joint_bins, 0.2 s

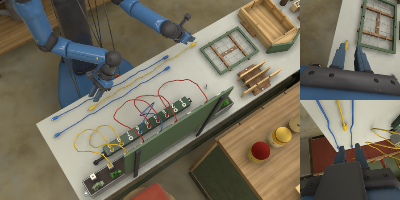R joints -38 -4 106 -42 -113 -71, 383 -151 100, 19 -63 -75, 98 14 13, 26. L joints 13 -12 116 -39 -90 -104, 366 423 115, 6 66 -75, 99 3 11, 26. Torso joints 756. Base. Camera 997 -348 1620, -28 25 -93, 56 83 6

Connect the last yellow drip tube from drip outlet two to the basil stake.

119 139 85 121 130 138 69 116 130 97 106 137 148 69 128 128 128 128
